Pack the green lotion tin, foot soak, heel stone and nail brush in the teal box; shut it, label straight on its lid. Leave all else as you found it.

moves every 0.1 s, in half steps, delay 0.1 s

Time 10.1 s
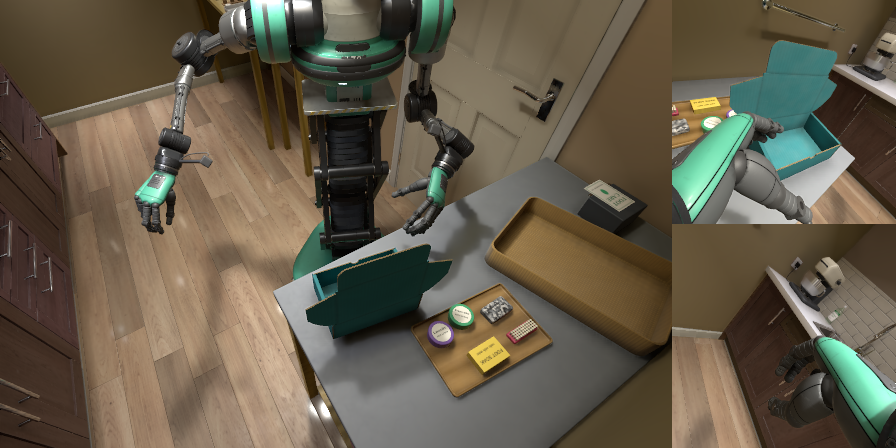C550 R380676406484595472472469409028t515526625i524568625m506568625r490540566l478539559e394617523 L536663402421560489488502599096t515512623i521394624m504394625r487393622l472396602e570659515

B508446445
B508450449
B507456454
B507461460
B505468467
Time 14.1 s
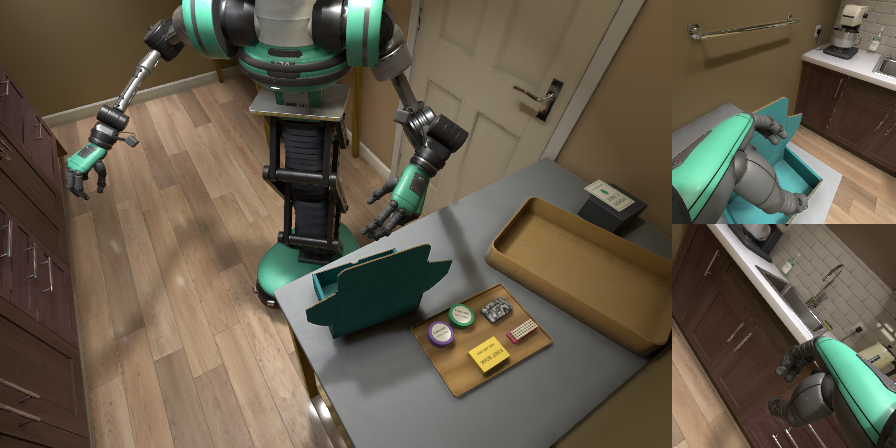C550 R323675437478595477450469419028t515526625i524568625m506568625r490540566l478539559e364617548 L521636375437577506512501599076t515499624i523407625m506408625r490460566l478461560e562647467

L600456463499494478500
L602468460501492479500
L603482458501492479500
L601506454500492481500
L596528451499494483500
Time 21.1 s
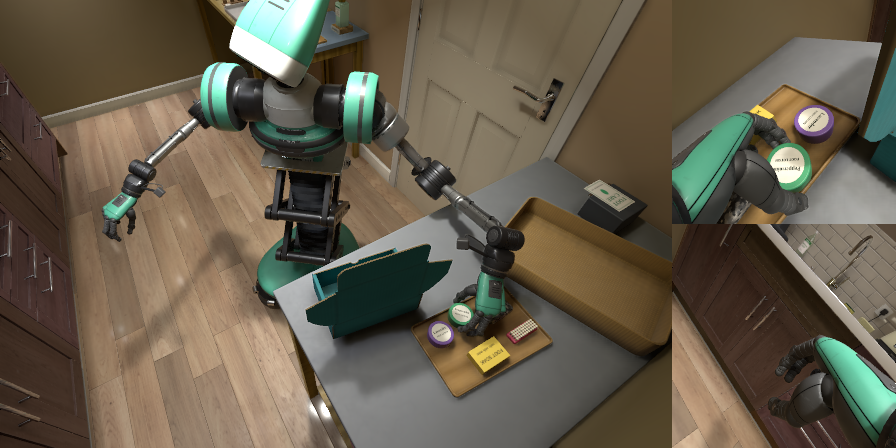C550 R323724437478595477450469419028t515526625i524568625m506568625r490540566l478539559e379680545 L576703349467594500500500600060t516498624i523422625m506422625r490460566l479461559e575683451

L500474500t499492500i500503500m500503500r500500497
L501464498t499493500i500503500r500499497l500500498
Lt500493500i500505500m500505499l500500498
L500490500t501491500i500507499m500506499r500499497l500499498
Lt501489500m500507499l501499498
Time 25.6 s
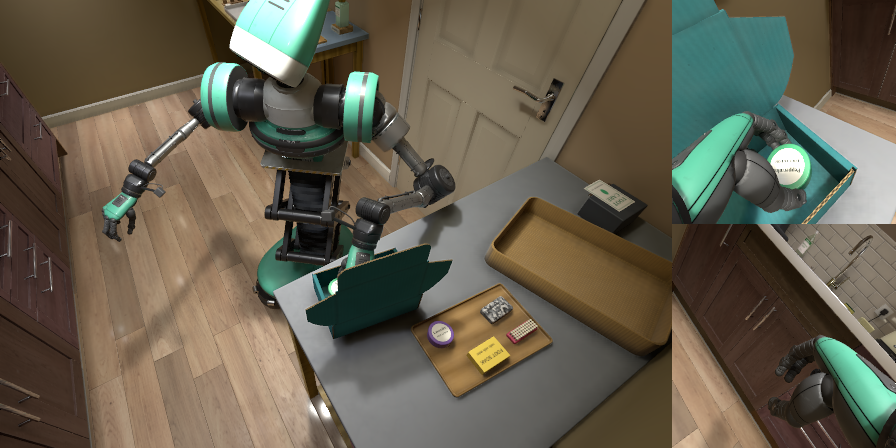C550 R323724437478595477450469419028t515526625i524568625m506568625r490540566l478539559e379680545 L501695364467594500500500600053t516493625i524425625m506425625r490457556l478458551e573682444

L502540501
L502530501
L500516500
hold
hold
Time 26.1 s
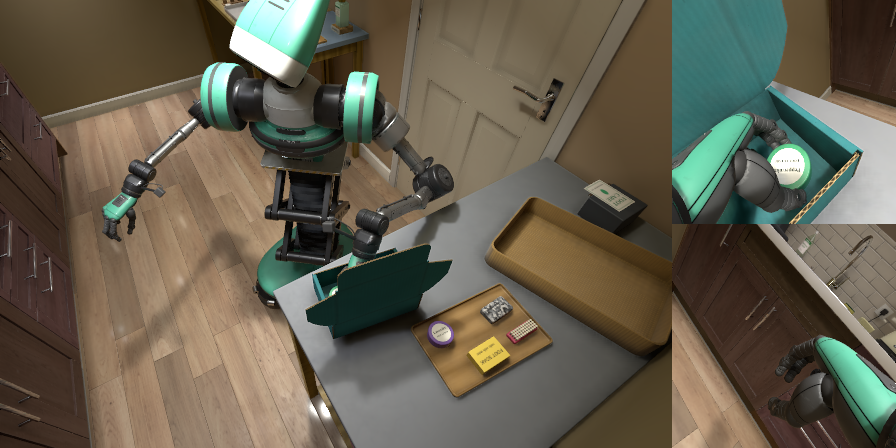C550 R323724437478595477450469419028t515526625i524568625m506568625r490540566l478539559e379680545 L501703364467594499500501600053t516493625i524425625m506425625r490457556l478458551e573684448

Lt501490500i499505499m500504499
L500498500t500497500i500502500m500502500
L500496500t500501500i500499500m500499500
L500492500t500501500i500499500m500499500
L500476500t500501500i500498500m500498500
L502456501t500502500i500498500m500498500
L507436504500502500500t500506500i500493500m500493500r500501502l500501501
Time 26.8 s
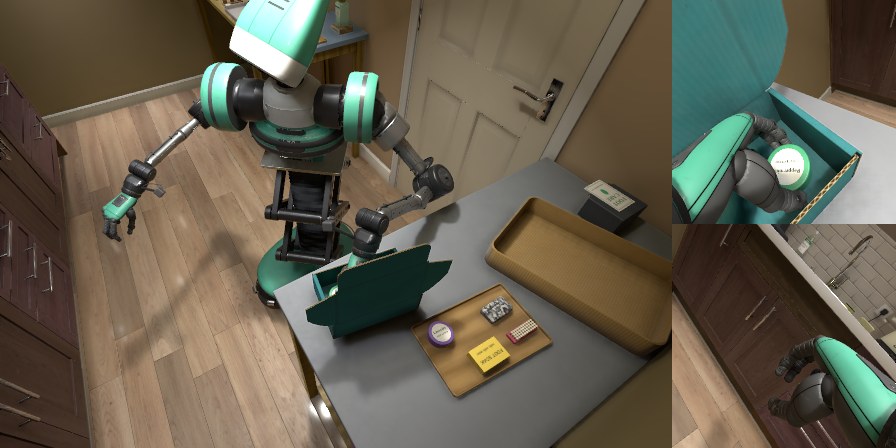C550 R323724437478595477450469419028t515526625i524568625m506568625r490540566l478539559e379680545 L501701364467594500500500600057t516496625i524424626m506423625r490457556l478458551e573684448

L518422509499504497500t500508500i500485500m500486500r500503503
L537414520500508493500t500504500r500502506l501502505
L553408528499512490500t499500500l500501503
L564408533497514489500t500497500r500500503l501501506
L572410532497516489500t500496500m500499500r500500502
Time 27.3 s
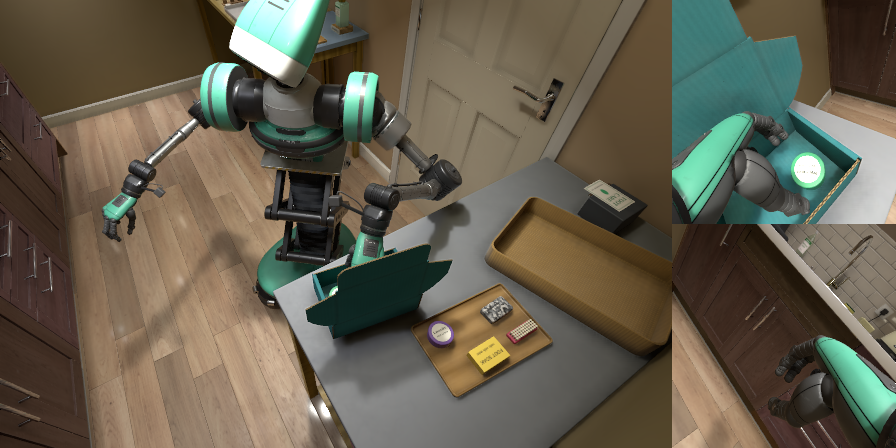C550 R323724437478595477450469419028t515526625i524568625m506568625r490540566l478539559e379680545 L508682367471596500505501600078t515502625i524408626m507409625r490460561l478460555e578676445

L576414533497518486500r500500502l501501504e533458518
L580416530497520486500r500500502l500500502
L584420528496522488500r500500502l500500501
L589426524497522489500
L594432518496524488500r500500501
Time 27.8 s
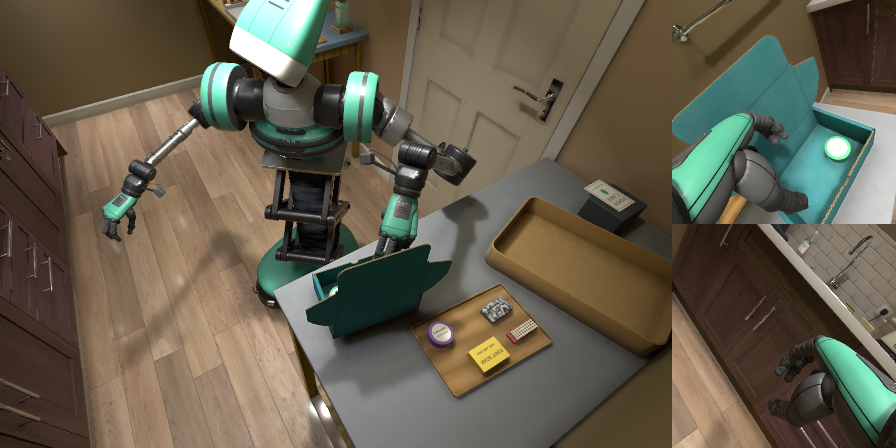C550 R323724437478595477450469419028t515526625i524568625m506568625r490540566l478539559e379679545 L527661375481598500520504598075t515498625i524408626m507408625r490460565l479461560e586666450

L599438511496528488500
L606450504494532487500
L610460497493532489500
L611478488491534488500
L610496478490536487500
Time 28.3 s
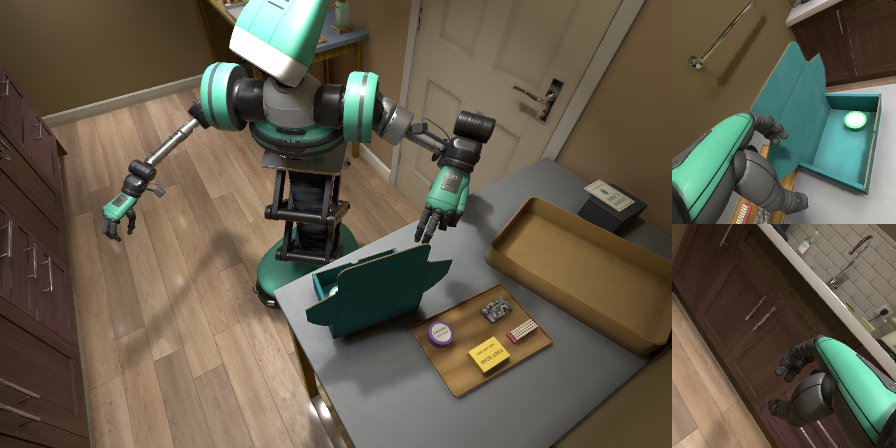C550 R323724437478595477450469419028t515526625i524568625m506568625r490540566l478539559e379679545 L553647378491600499544505590075t515498625i524408626m507408625r490460566l479461560e588662451

L605518471491536485500
L601536466489534484500
L591556462487532483500
L581572460485528482500
L567584459485526482500
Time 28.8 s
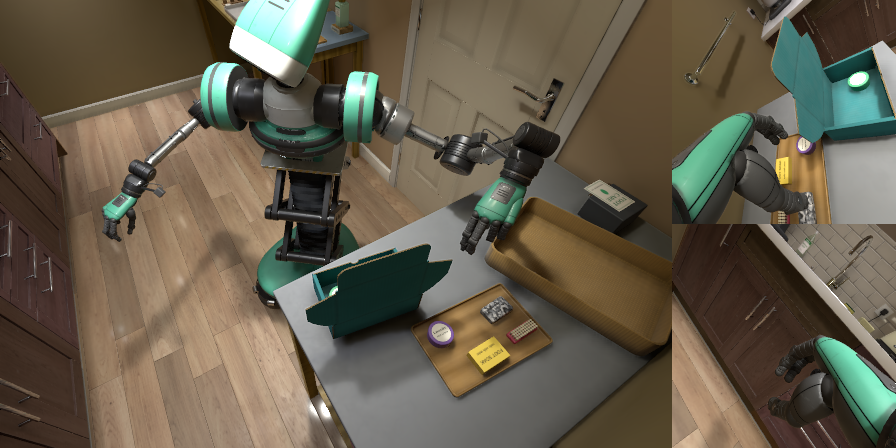C550 R323724437478595477450469419028t515526625i524568625m506568625r490540566l478539559e379679545 L579652370501600491569506572075t515498625i524408626m507408625r490460566l479461560e589660451

L560592460487522483500
L552598461487520483500
L546602463487518483500
L539602467487516483500
L532598471488512485500
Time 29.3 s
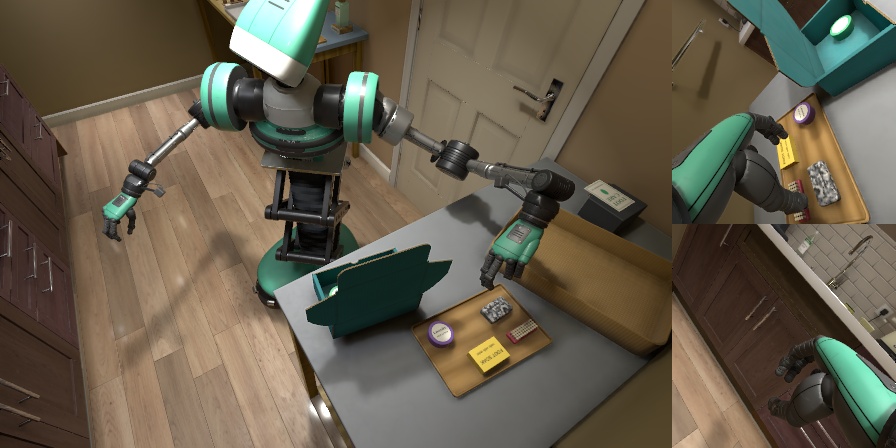C550 R323724437478595477450469419028t515526625i524568625m506568625r490540566l478539559e379680545 L594676360512597479582502557075t515498625i524408626m507408625r490460566l479461560e587665451

L521582480490508489500
L512560488494504494500
L505530496498502496500
L501510498
hold
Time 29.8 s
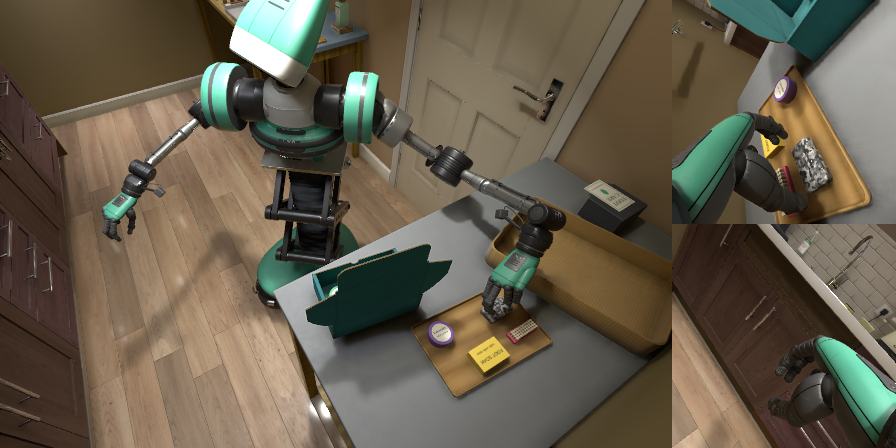C550 R323724437478595477450469419028t515526625i524568625m506568625r490540566l478539559e379680545 L600694355518594471586499551075t515498625i524408626m507408625r490460566l479461560e584671452

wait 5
L500498500
hold
hold
hold
L497514498t500506500i500494500m500494500
L493530496
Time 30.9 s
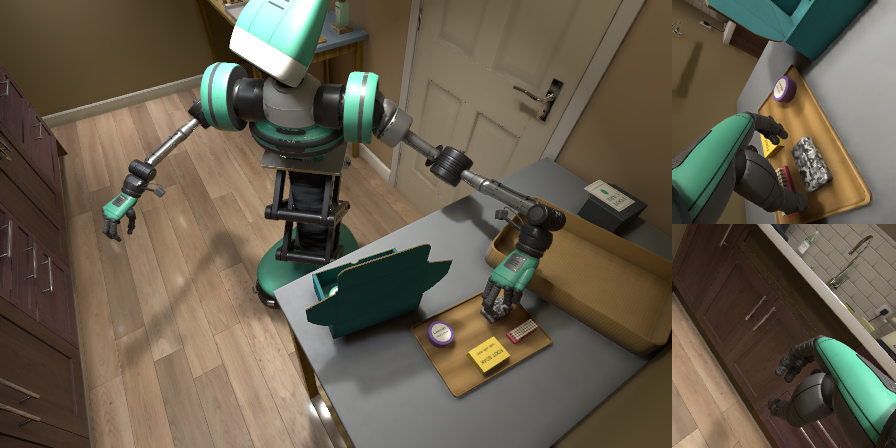C550 R323724437478595477450469419028t515526625i524568625m506568625r490540566l478539559e379680545 L600693355518594471586499551076t515499625i524408626m507408625r490460566l479461560e584670452

L493540496m500495500
L497538498
L498534499
L500530500
L499520502
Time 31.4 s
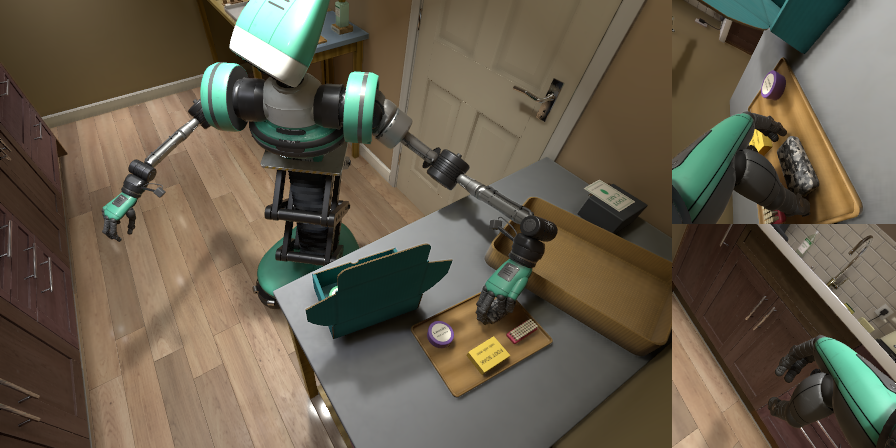C550 R323724437478595477450469419028t515526625i524568625m506568625r490540566l478539559e379680545 L599702354518594471586499551087t515504625i524402626m507402625r490460566l479461560e583674452

hold
hold
hold
L501500498i501500500
L501498498
hold
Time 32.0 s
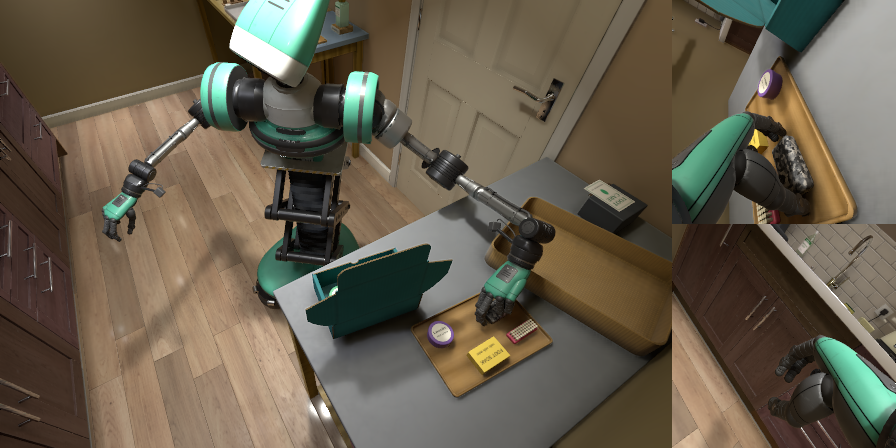C550 R323724437478595477450469419028t515526625i524568625m506568625r490540566l478539559e379680545 L599704354518594471586499551087t515504625i523402625m507402625r490460566l479461560e582675452

Li501500500
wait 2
Lt500496500i500505500m500505500
Lt500490500i500511500m500511500
Lt499490500i500512500m500512500
Lt499491499i500512500m500511500
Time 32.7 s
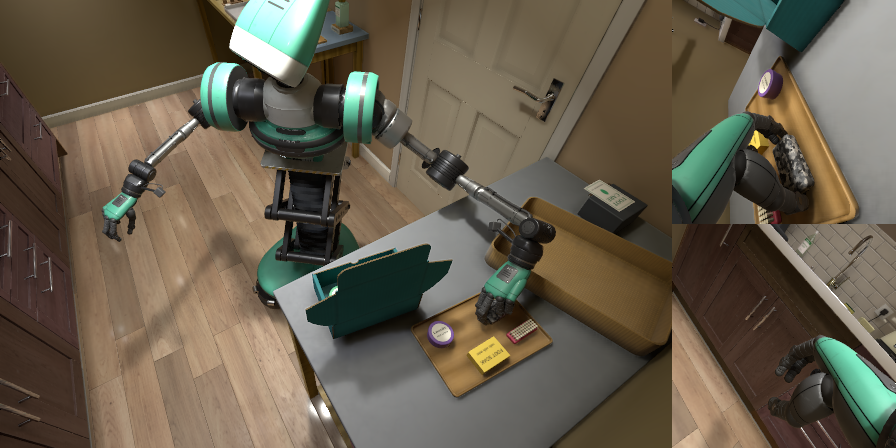C550 R323724437478595477450469419028t515526625i524568625m506568625r490540566l478539559e379680545 L599704354518594471586499551073t516498625i524409625m507410625r490460566l479461560e582674452

Lt499500500i500499500m500501500
Lt501493500i499500500m500501499r500499499l500500498
Lt501487501i500502500m500503499r500500497
Lt501487501i500504501m499505500l501500497
L500490500t501486500i500508500m499509499r500500497
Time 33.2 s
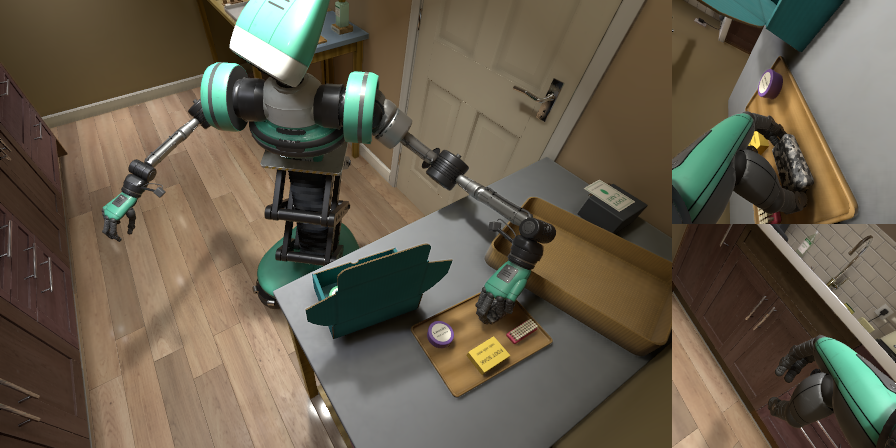C550 R323724437478595477450469419028t515526625i524568625m506568625r490540566l478539559e379680545 L599704354518594471586499551071t515496625i523410625m507411625r490460564l479461558e582674452

L500474500r500500497l501499498
L494452506t500487500l500500498
L486432519503502499500i500506500m500507499r500500497l500500498
L471424539504506498500
L455426557507510497500r499499497l500499498
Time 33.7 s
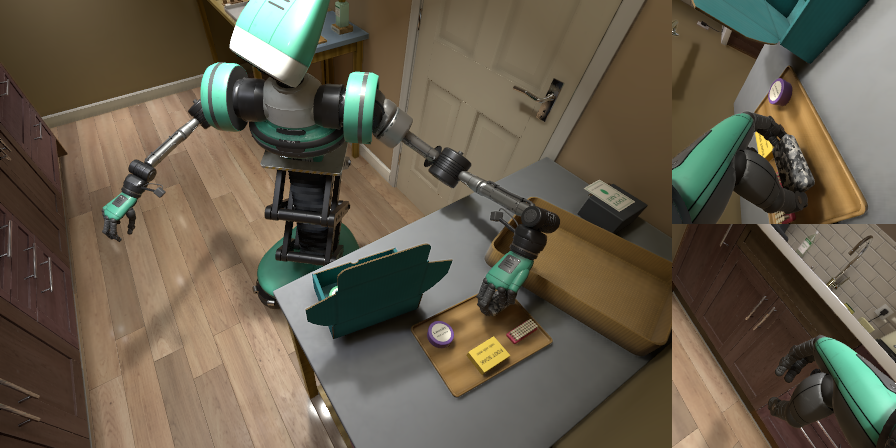C550 R323724437478595477450469419028t515526625i524568625m506568625r490540566l478539559e379680545 L597693357518594472586498550070t516497625i524412625m506412625r491460560l479460554e584672453

L441438569506512499500
L432448576503512499500
L423462575499512502500t500486500m500507500r500499499l500499498
L413470569498512503500
L402478552498512503500
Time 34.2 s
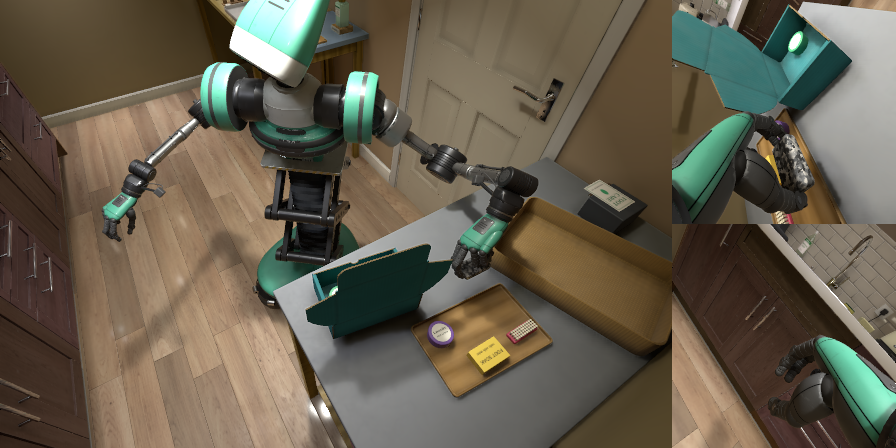C550 R323724437478595477450469419028t515526625i524568625m506568625r490540566l478539559e379680545 L581680374517594471591496542070t515497625i524412625m506412625r490459557l478459552e584676462

L393484533498510503500r500499499
L390492507500508504500
L388500483501506503500
L392506462501504503500
L398510449
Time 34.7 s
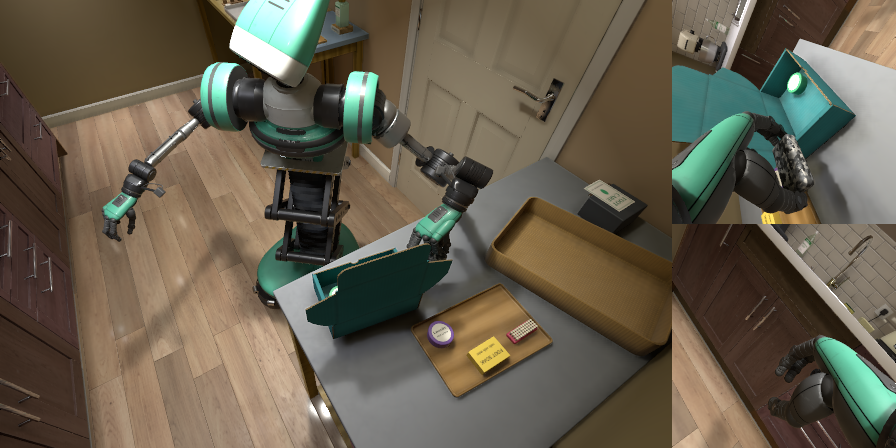C550 R323724437478595477450469419028t515526625i524568625m506568625r490540566l478539559e379680545 L554677377514594469593498535070t515497625i524412625m506412625r490458556l478459551e581681463

L402514442499502502500
L408518439
L424522444
L445524457
L467520473
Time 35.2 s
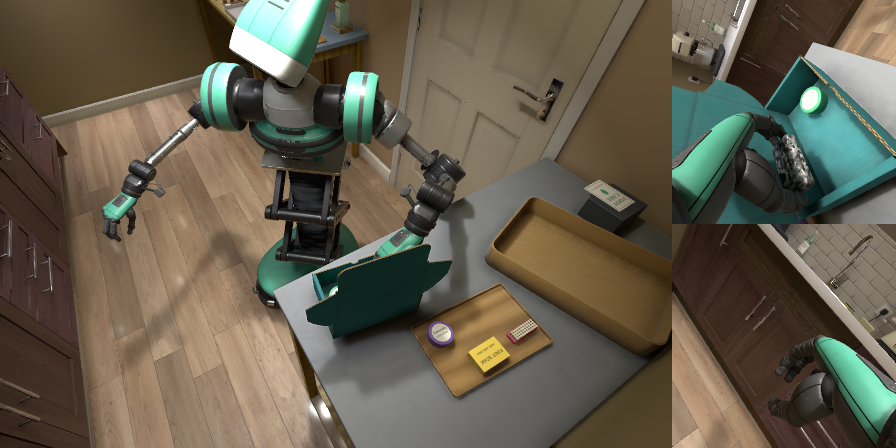C550 R323724437478595477450469419028t515526625i524568625m506568625r490540566l478539559e379680545 L532682364513594469594498534070t515497625i524412625m506412625r490458556l478459551e580676450

L484512488
hold
hold
hold
L502514501
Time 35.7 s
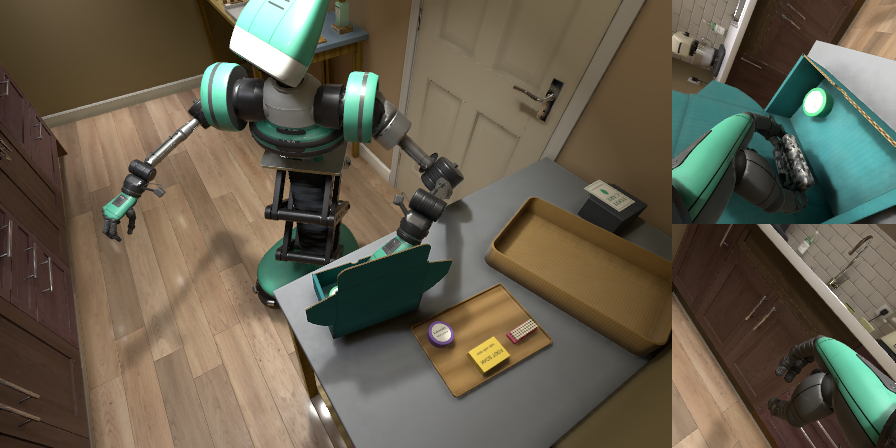C550 R323724437478595477450469419028t515526625i524568625m506568625r490540566l478539559e379680545 L529684361513594469594499534070t515497625i524412625m506412625r490458556l478459551e578677447

L502534504500502500500
L504558505
L502570504
L501566503
L499552502
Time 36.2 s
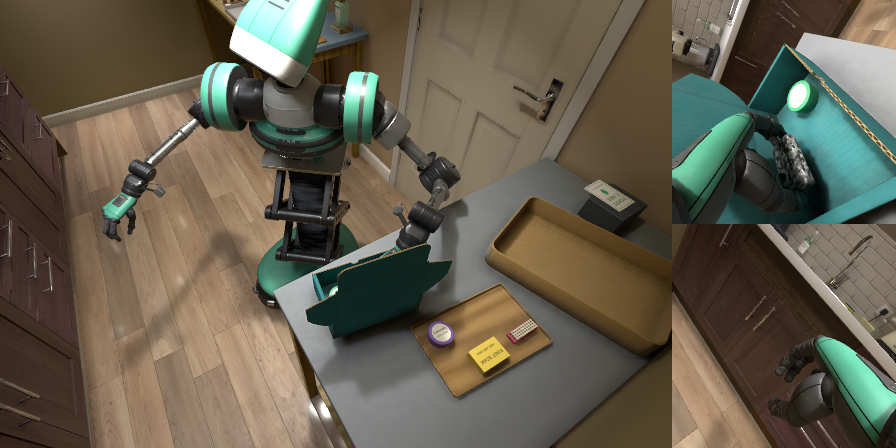C550 R323724437478595477450469419028t515526625i524568625m506568625r490540566l478539559e379680545 L530696362512594469594499534070t515497625i524412625m506412625r490458556l478459551e578680452

L500538500
L500530500
L502518501
hold
hold
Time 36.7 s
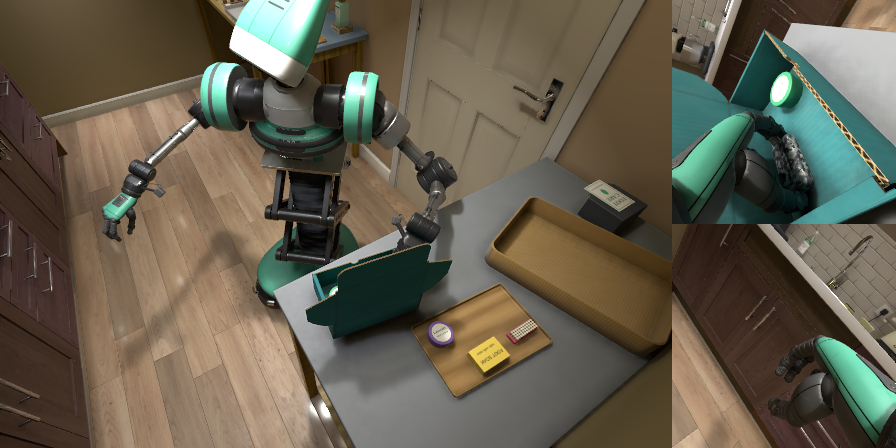C550 R323724437478595477450469419028t515526625i524568625m506568625r490540566l478539559e379680545 L530704362512594468594499534070t515497625i524411625m506412625r490458556l478459551e577683455

hold
L500498500t500489500i500505500m500506499r500499500
L500496500t500496500i500502500m500502500r500499500
Lt500501500i500499500m500499500r500501500
L498492499t500501500i500498500m500498500r500501500
L500476500t500501500i500498500m500498500
L499456502t500502500i500497500m500498500e501494487
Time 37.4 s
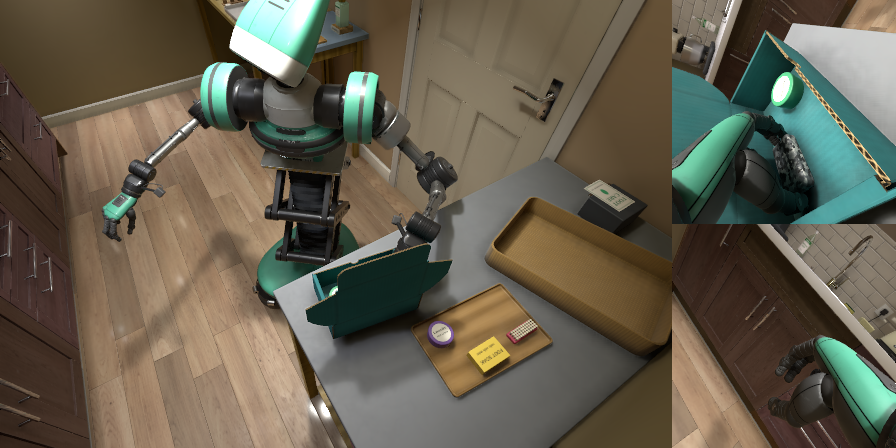C550 R323724437478595477450469419028t515526625i524568625m506568625r490540566l478539559e379680545 L530703362512594468594499534074t515499624i524410625m507410625r490458556l478459551e577683455

L500438507t500505500i500493500m500493500r500500501l500501501
L501424514t500506500i500492500m500492500r500502503l501502503
L507410530r500501506l500502505
L511404547501500498500r500501504l500501504
L515402559r500500503
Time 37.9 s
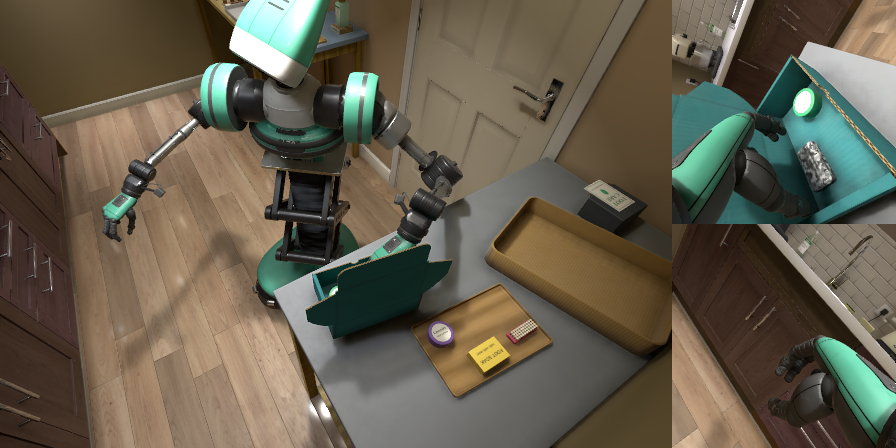C550 R323724437478595477450469419028t515526625i524568625m506568625r490540566l478539559e379680545 L531685366512594468594499534089t515505624i524401625m507402625r490460561l478461555e579679452

L519404561501502498500r500500502l501500502
L527404559r500500502
L539404552500500500500r500500502l500500502
L551406539500498500500r500500502l500500502
L565410521499496502500r500500502
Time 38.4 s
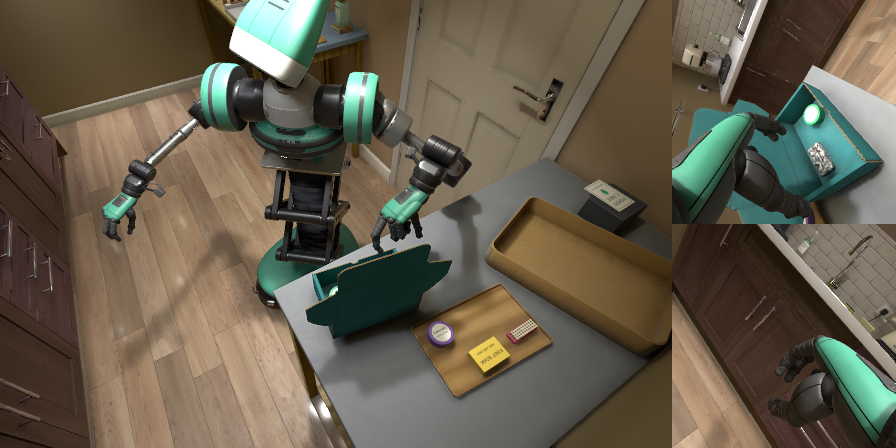C550 R323724437478595477450469419028t515526625i524568625m506568625r490540566l478539559e379680545 L537661380513594468594498533089t515505624i524401625m507401625r490460564l479461558e584672453

L577422493498494503500
L586438471497494505500
L589460447496494507500
L589480432494494506500
L583502422495492504500
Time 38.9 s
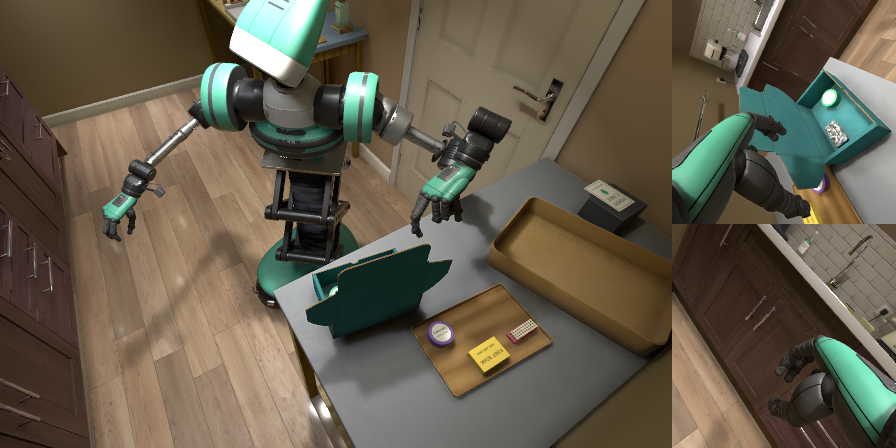C550 R323724437478595477450469419028t515526625i524568625m506568625r490540566l478539559e379680545 L557645375511593466593503537089t515505624i524401625m507401625r490460566l479461559e588662450

L577518416496492502500
L569536415496494502500
L560550415496494502500e491488476
L550566418497494501500
L542576420498494499500
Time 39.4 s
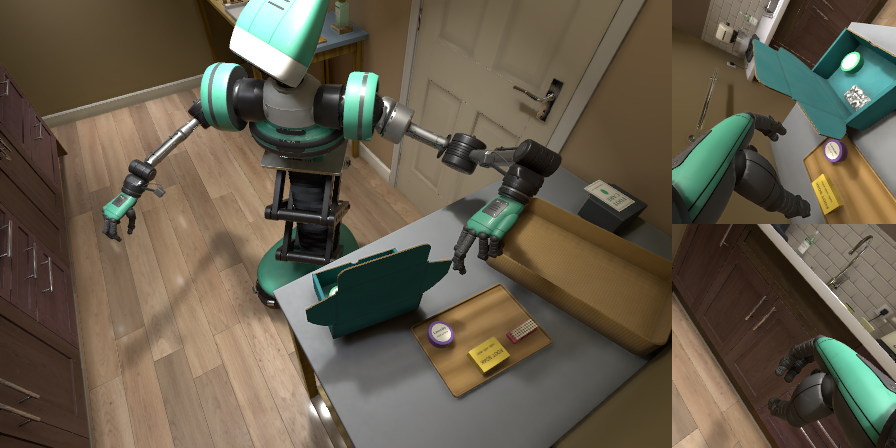C550 R323724437478595477450469419028t515526625i524568625m506568625r490540566l478539559e379680545 L575652354509593464590507542089t515505624i524401625m507401625r490460566l479461559e589655447

L533586424499496497500
L529588426499496497500
L523594432500496496500
L518598436
L513600440500498496500
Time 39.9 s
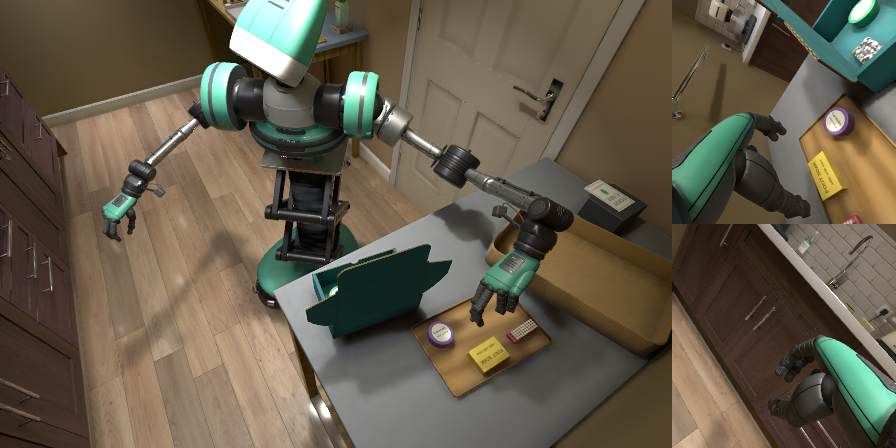C550 R323724437478595477450469419028t515526625i524568625m506568625r490540566l478539559e379679545 L584673337512593465589506545089t515505624i524401625m507401625r490460566l479461559e582658437

L511596448500498496500
L505580461
L500560477
L499532490499500497500
L499512497
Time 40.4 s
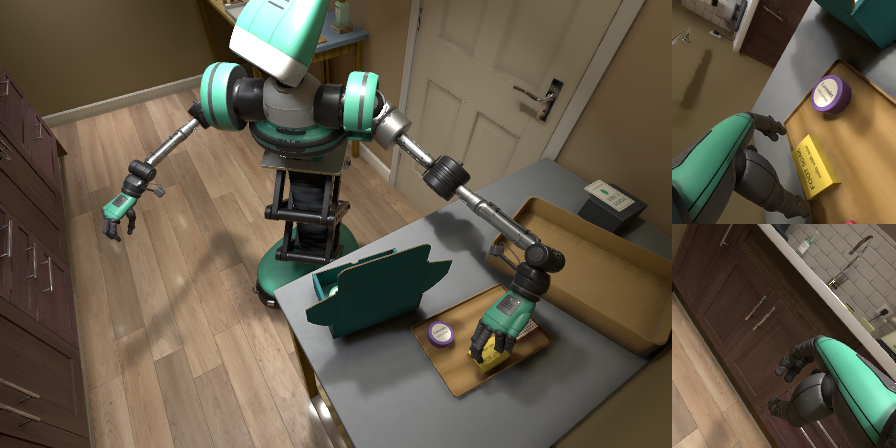C550 R323724437478595477450469419028t515526625i524568625m506568625r490540566l478539559e379679545 L586693327513593466589504546089t515505624i524401625m507401625r490460566l479461559e574660428

hold
hold
hold
L498514499t500504500i500497500m500496500
L498530496
L498538496i500498500
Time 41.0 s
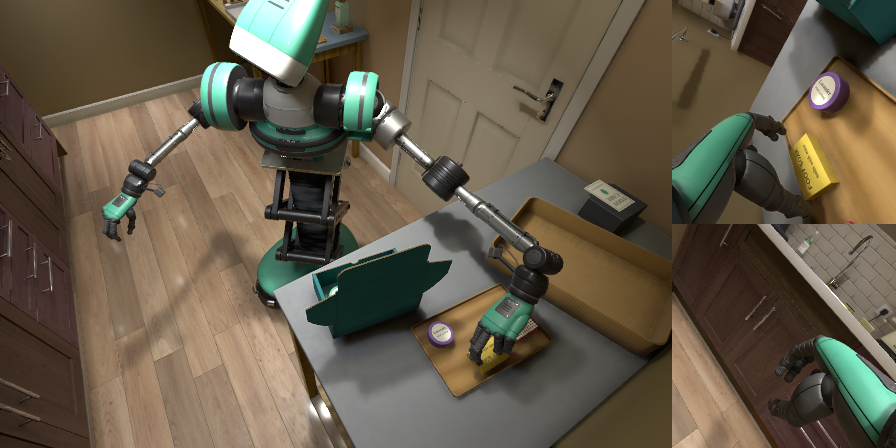C550 R323724437478595477450469419028t515526625i524568625m506568625r490540566l478539559e379679545 L586694326514593466589504546092t515507624i524399625m507400626r490460566l479461559e573660428

L498536496
L498532499
L499530502
L500518500
L500508500
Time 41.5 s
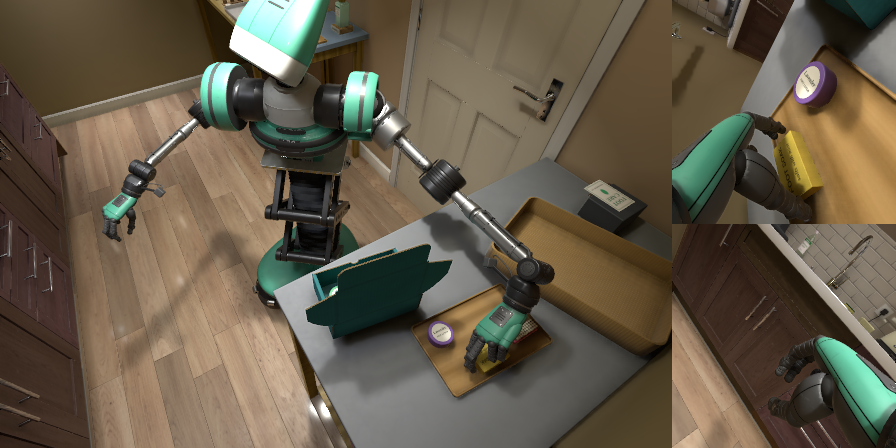C550 R323724437478595477450469419028t515526625i524568625m506568625r490540566l478539559e379679545 L585703326514593466589504546096t515509624i524397625m507397625r490460566l479461559e572663427

hold
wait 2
Lt500492501i500506500m500505500
Lt500487501i500512501m500511500
Lt500488500i500512500m500512500
Lt500493500i500506500m500506500
